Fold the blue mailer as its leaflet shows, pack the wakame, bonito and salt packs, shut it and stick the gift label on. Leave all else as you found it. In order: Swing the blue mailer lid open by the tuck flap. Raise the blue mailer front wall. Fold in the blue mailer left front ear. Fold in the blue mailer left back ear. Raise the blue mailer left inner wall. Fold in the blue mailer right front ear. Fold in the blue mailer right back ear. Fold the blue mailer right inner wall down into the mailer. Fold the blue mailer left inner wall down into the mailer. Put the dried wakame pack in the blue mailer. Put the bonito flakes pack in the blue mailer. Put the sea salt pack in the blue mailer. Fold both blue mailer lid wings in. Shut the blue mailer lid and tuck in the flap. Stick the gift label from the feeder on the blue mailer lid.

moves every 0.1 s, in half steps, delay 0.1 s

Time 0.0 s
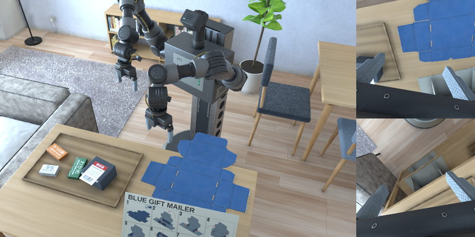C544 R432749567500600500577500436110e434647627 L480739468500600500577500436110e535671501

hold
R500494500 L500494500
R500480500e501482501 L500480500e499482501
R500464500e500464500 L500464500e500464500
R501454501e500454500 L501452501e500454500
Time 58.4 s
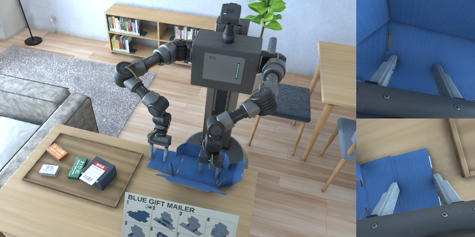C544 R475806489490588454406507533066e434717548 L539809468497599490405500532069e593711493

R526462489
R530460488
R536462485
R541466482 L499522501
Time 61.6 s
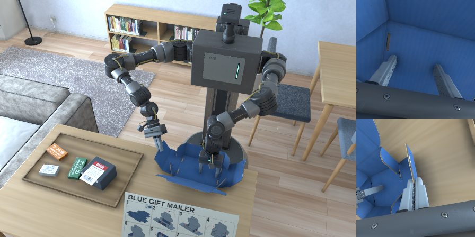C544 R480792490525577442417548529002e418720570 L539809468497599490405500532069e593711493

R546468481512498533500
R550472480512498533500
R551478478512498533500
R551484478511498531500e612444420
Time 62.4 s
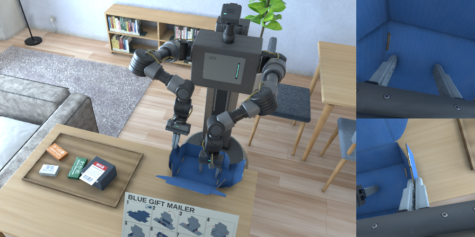C544 R497779484480588457406494533002e462690534 L539809468497599490405500532069e593712493

R533512485507498519500e598476481 L500518500
R506516494500498503500e527492496 L503496500
R486520500496498487500e466502508 L506468500
R484520501495498486500e453508509 L507434499500496500500
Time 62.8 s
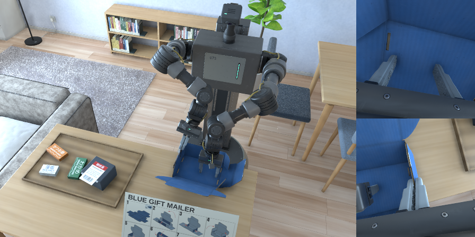C544 R504778482466586462408478532002e483683530 L539809468497599490405500532070e593711493

L507418499500492500508
L517426495503480500500
L524440491504462501519
L530456488506438503500
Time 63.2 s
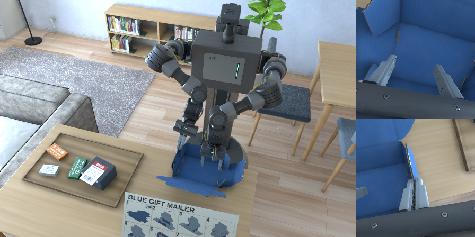C544 R501778483470587461407482532003e479683531 L541793468497599490403500525077e597701493

L533472488507420502510e523492495
L536486485507404502500e518492496
L539492482508394503511e523496495
L540496484508388503500e527492496
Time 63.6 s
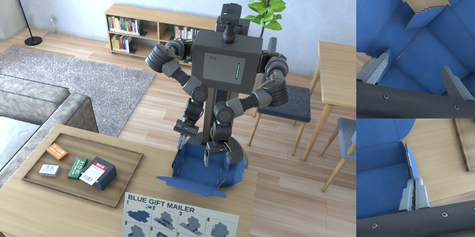C544 R502778483470587460407482532003e479683531 L548786466500600493404498471099e602698492

L538498485508392503500e526498495
L533498485506410503500e524492496
L523500489506432503500e521498496
L513500493504462501500
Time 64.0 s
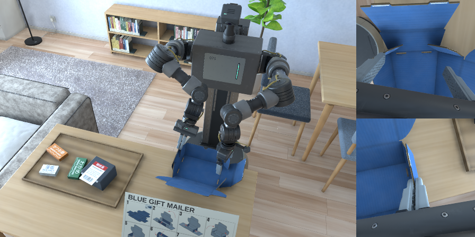C544 R502778483470587461407482532003e479683531 L556785463500600498451499413110e608697491

hold
L500502497500498500500
hold
hold
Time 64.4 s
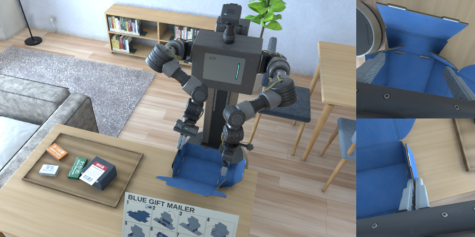C544 R502778483470587460407482532003e479683531 L558784463500600500467500406110e610697491

hold
hold
L499504496
L499506493
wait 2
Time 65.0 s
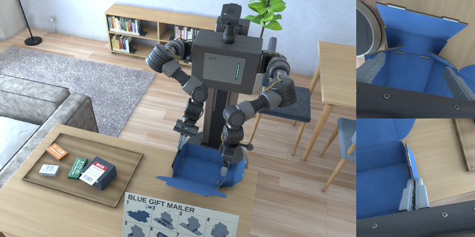C544 R502778483470587460407482532003e479683531 L558785463500600500467500406110e609697491

hold
L507516493501498499500
L514528489501496499500
L512530489500496500500
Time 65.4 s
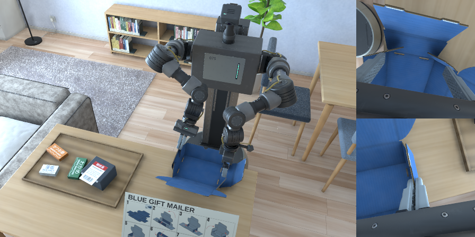C544 R502778483470587460407482532003e479683531 L559787462500600500467500405110e609698491

L504526493
L500524497
L499524499
L496524501
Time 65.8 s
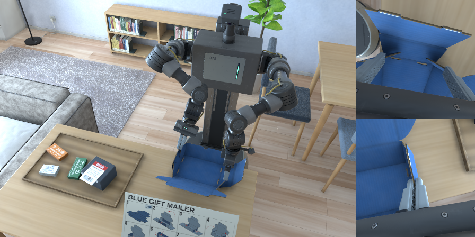C544 R502778483470587460407482532003e479683531 L560790461500600498469498405109e611701490

L491526503504502499487
L489524508
R503518494 L487524512504500501478
R504518493 L487524515
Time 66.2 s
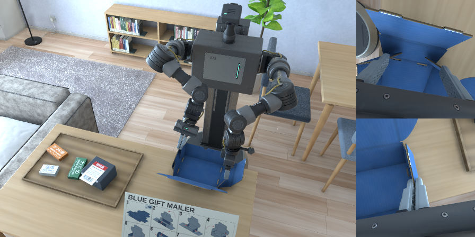C544 R502778483470587460407482532003e479683531 L560791461501600498470498405088e610701490

L488522514506502500481
R504518493 L484524512
R504518493 L480522508504502501480
R504518493500496494500 L479524507
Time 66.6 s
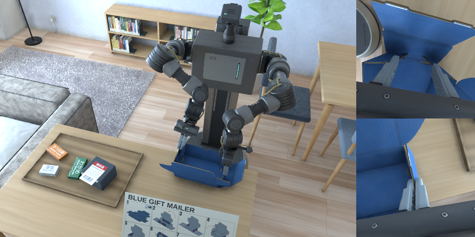C544 R502778483470587460407482532003e479683531 L558791464501600499470499405054e609702490

R504518493 L483524503501500501484
R506518492 L486526503
L487524504501500501488
L489526503
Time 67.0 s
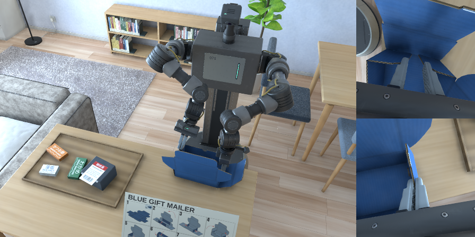C544 R503778482470587460407482531003e479683531 L555793465500600499470499405021e607703490

L492524500503500500494
R502520493 L494526500
L494524500
R500520494 L494526500501502499500
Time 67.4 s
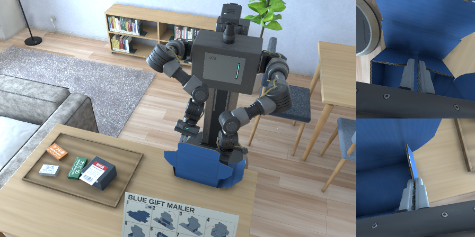C544 R503778482470587460407482531002e479683531 L554795465500600499470499405007e606705490

L496528499
hold
L499526499503500500504
L499526499503500500504
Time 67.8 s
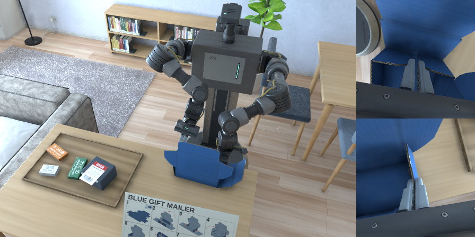C544 R503778482471587460407482531002e479683531 L554795465500600499470499405006e605705490

L499526499501500499504
L499526499501502499504
L499526499501502499504
L499526499503500500504
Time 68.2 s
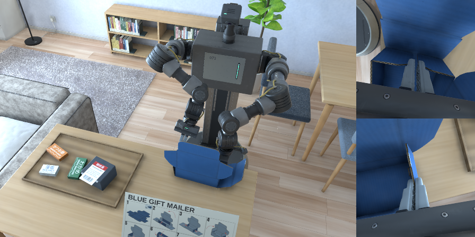C544 R503778482470587460407482531002e479683531 L554795465500600499469499405006e605705490

L499526499503500500504
L499526499501500499504
L500526497501502499504
L500526497501502499504
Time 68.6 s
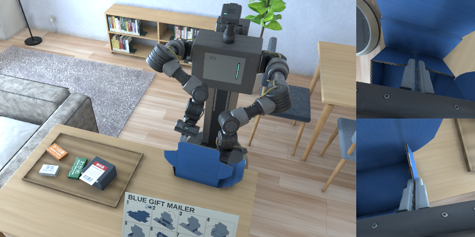C544 R503778482470587460407482531002e479683531 L554795465500600499470499405006e606705490

L500526497501500499504
L500526497503500500504
R500520494499498496512 L500526497503500500504
R496518496497498491500 L500526497501500499504
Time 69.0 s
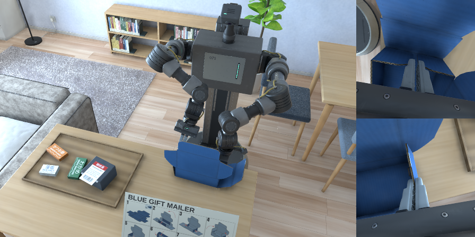C544 R503778482471587460407483531002e479683531 L553795465499600499470499405005e606705490

R487516496496498487516 L500524497501500499504
R472512499495498477500 L500524497501502499505
R456498506491498470504 L500524497501502499505
R443488513488500462500 L501524499501500499506
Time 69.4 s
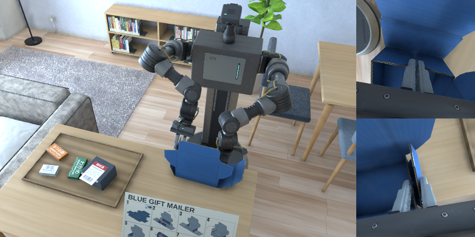C544 R499779483480588457405494531022e470684533 L554796465499600499469499405005e606705490

R433484517487500457500
R428484517491500459500e347530609
R429490518495498463507e371538611
R429502518498496469500e395544604
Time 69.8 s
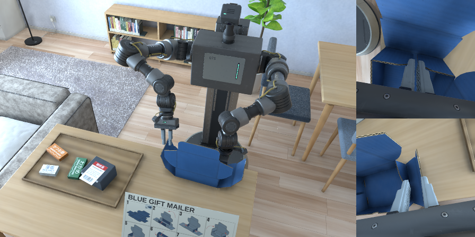C544 R485775487506586450407523530028e439689551 L554795465500600500470499405006e606705490

R429520518502496473510 L500526497501500499504
R439538514500498477500 L500526497501500499504
R456552509496500482511 L500526497501500499504
R482560501493502490500 L500526497501500499504
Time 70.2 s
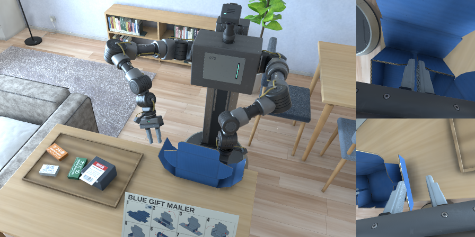C544 R472780492522583449413540528046e421699570 L553795465500600500470499405006e606705490

R507556493493504501506 L501526499501502499504
R539534480493504510500 L501526499500502500504
R563508467493504515500 L501526499500500500504
R571488462495504521500e568464407 L503526497503500500504
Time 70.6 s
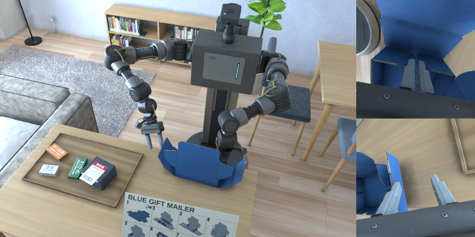C544 R475788490520581444413540527056e419707570 L553795465500600499469499405006e606705490

R570482460498504524500e585450401 L503526497503500500504
R567484457497504520500e587458411 L503526497501500499504
R562490457495504515500e581472425 L503526497501500499504
R555504459494504511500e572488436 L503526497501500499504
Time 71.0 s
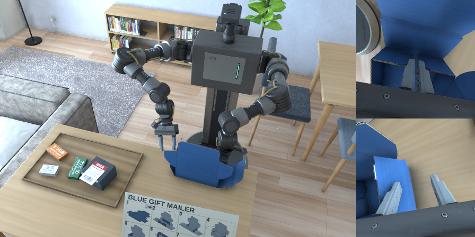C544 R490784483507581441409528529056e435699551 L553795465499600500470499405006e606705490

R547518460493502507500e560508447 L503526497501500499504
R540530464494502503500e546522458 L503526497501500499504
R533536468496502504494e546522461 L503526497501500499504
R526540472498502513500e560518456 L503526497501502499504
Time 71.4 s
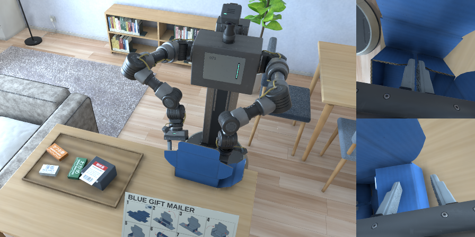C544 R499788476502578438408526529055e447700540 L553795465499600500470499405006e606705490

R519540476502502526489 L503526497501502499504
R510540482506502533500 L501526499501500499504
R506536486509500536500 L500526497501500499504
R499530490511500531500 L500524497501500499505
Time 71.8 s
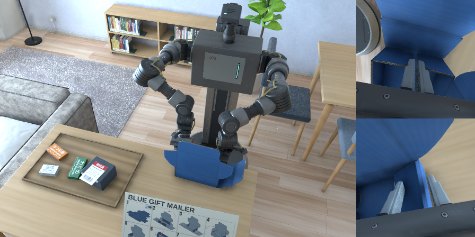C544 R504795473488578439405508530045e462702530 L554795465500600500470499405005e606705490

R496524493509502524485
R490524496508502523500
R489528500508500523490
R489524500507500516488
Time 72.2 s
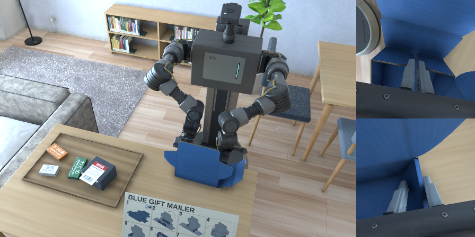C544 R502798472472578444406488531026e476704525 L553795465500600499470499405006e605705490

R496516499503500506490
R501512496501500496490 L501526499
R506510494499498487500
R506508494496500484500
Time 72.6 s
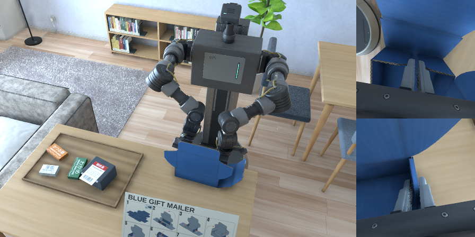C544 R500799473470578444406486530014e478705524 L553795465500600499470499405006e606705490

R506506494496500484493
R504504496496500484494 L503526497
R504502496497500486500
hold
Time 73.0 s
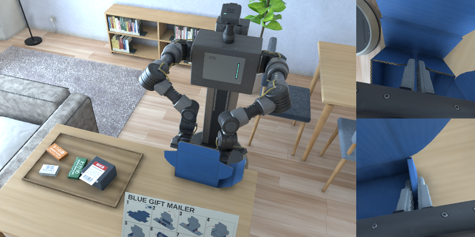C544 R500799473480578441405498530009e470705526 L553795465500600499470499405006e606705490

R501502496500500497500 L501526499
hold
hold
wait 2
R501512496
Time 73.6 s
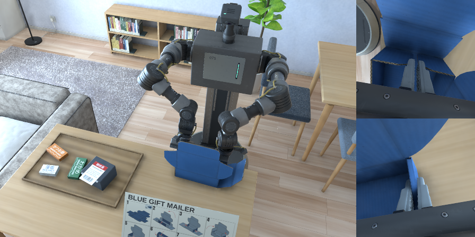C544 R501799473481578441405500530008e468705527 L553795465500600500470499405006e606705490

R501520496
R501528496
R501538496
R501546496e506524494
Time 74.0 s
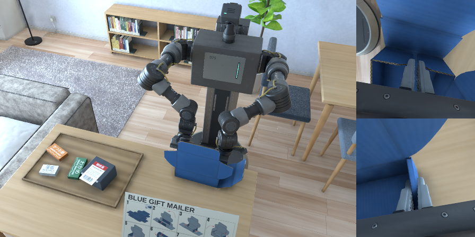C544 R500799473481578440405500531009e468706527 L553795465499600499470499405006e606705490

R499506493501500499500 L499506493500500500505
L499508493500500500504
R499498493500500500500 L499508493
hold
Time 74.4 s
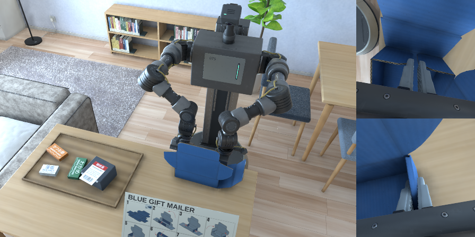C544 R500801472481578441405500531009e469706527 L553795464499600499470499405009e606705490

hold
R503506500501500499500
R503512500 L500510500501500499503
R503516500 L500510500501500499503
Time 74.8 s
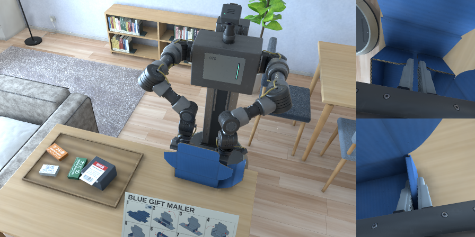C544 R500801472481578441405500531009e469706527 L553795465499600499470499405010e606705490

R503520500 L501512499500500500503
R503526500 L501512499500500500497
R503532500
R501538501
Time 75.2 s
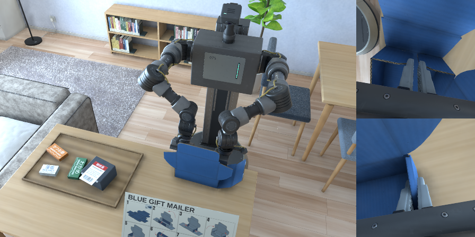C544 R500801472481578441405500531009e468707527 L553795465499600498470498405006e606705490

R501540501
hold
R501536501501498499504
hold
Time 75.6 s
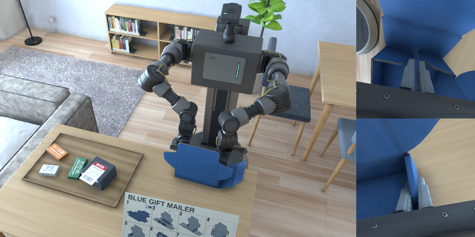C544 R500802472481579441405500531010e469708527 L553795465499600498470498404006e606705490

hold
hold
R501532499
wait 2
R501526499497498500490 L503484497504504499503
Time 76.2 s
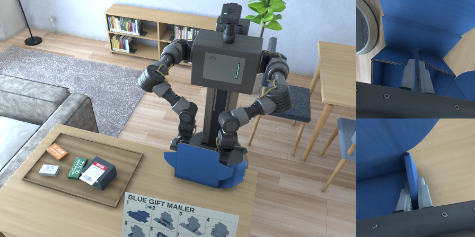C544 R501802472481579442405500531009e468708527 L553795465499600498470498404006e606705490

R501522496 L509458495504510501509
R501518496 L519438490503538509500
R500514494 L533436488503568517505
L544444482500590523500
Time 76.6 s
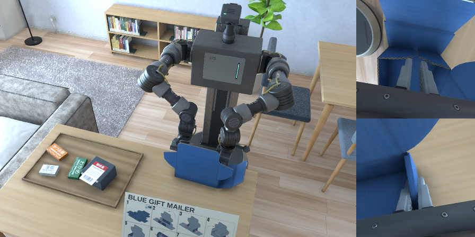C544 R501802472481579442405500531009e468708527 L555787464497600500459499409015e610700490

L553456480494598525500e599456505
L558474477481594521500
L564488477467584518503
L571508476454572516500
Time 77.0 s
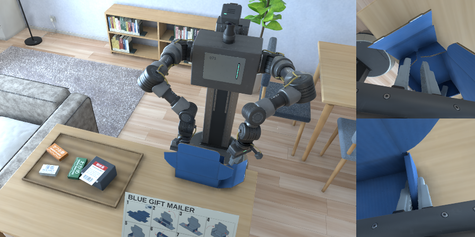C544 R501802472482579442405500530009e468707527 L566777461482598501413484454020e630691491

L577520473447564517504
L574526473447556517500
L570528474453548518507
L563536479470532518500
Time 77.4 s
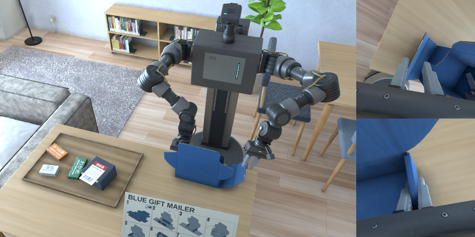C544 R501802472482579442405500530009e468707527 L581780456466591479406467509027e657693495

L553546483487516518511e591572529
L533558488495504515500
L510560496496498510507
L474534505491496503500
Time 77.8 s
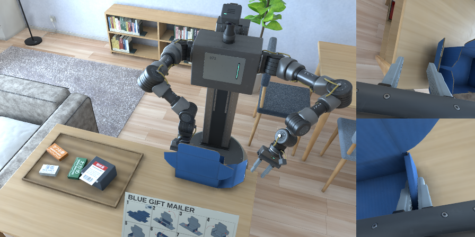C544 R501802472481579442405500530009e468707527 L592789453451583472413458528045e676707500

L446508510489496497504
L426486516489496494500
L421478515490496493500
L423474513489496488500e407460467
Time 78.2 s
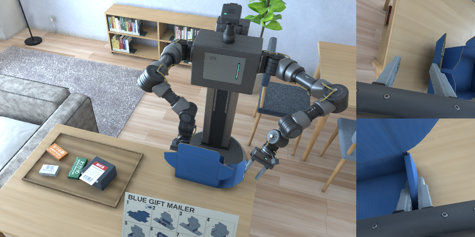C544 R501802472482579442405500530009e468707527 L583792455452581465413461528056e670709497

L421478510488498484500
L422482506488498484500
L428490503489496488500
L434502497489496494500
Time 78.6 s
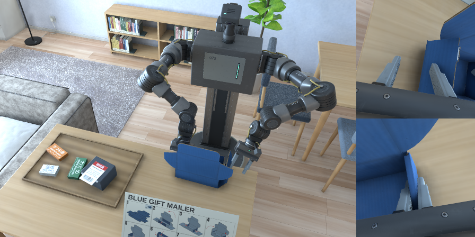C544 R501802472482579442405500530009e468707527 L568786458461581457409471529056e650701491

L439516495489496500500
L448530495493498501500
L456538495493498498494
L465538492490498490500e428514494
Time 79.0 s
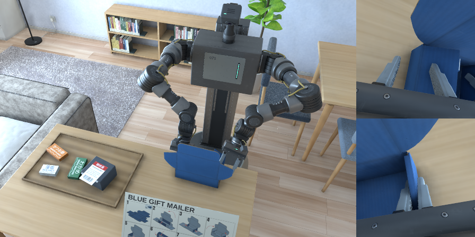C544 R501802472481579442405500530009e468708527 L555788458463579451408475529056e635703488

L472542494488498479491
L480540491488498470500
L490536493488500464500
L499532493491500467500
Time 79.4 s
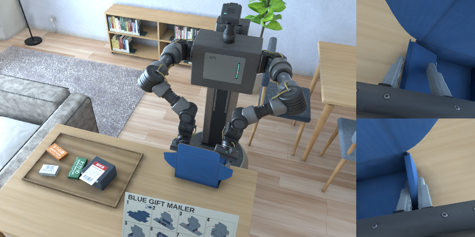C544 R501802472481579442405500531009e468707527 L548795457473578444405489530045e618705488

L500526494492498474485
L507524493493498476500
L513522493493500479486
L511518495496500484500
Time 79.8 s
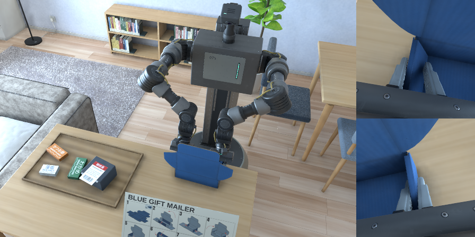C544 R501802472481579442405500531009e468707527 L549800456489578439405510530030e604707490

L507516496499500490490
L507516496501498499490
L506514497504498504490
L506512497505498509490
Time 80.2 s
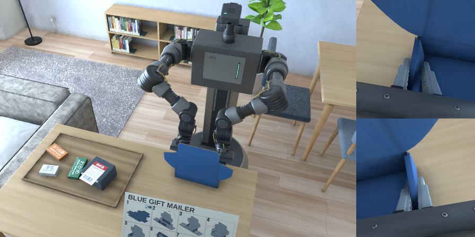C544 R501802472481579442405500531009e468708527 L550800456491577437406513531020e603707490

L503510497507498510491
L503510497507498510500
L500508500505500509496
L501508499503500506500e513496499
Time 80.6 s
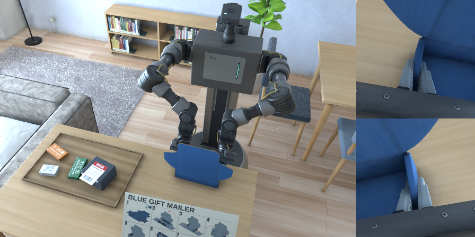C544 R501802472481579442405500531009e468708527 L551800456484578440405503530010e610707488

Le499494501
hold
hold
L501516499
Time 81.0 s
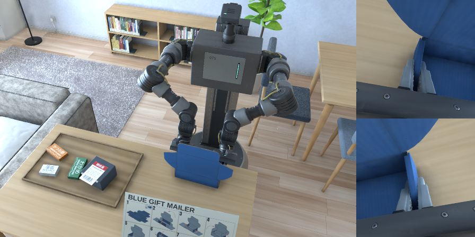C544 R501802472481579442405500531009e468708527 L551800456481578441405500530009e611706488

L501524499
L501534499
L501542499
L501548499
